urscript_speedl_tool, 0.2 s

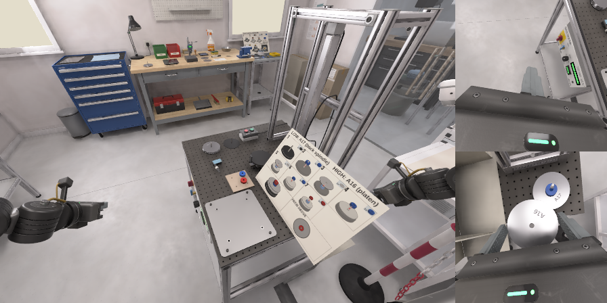R 533 567 402, -21 88 43, 90 1 43, 103. L -427 536 343, 2 74 67, 100 0 -3, 0. Base. Camera 1478, 0 65 76, 100 0 0

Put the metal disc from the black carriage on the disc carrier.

speedl(in_tool([-0.017, 0.014, 0.066, 0.11, 0.00, -0.17]), a=5) # right
rq_move(51) # right
speedl(in_tool([0.001, 0.002, 0.002, 0.00, 0.00, 0.00]), a=5) # left
rq_move(255) # left
set_base([0.000, 0.000, 0.00])
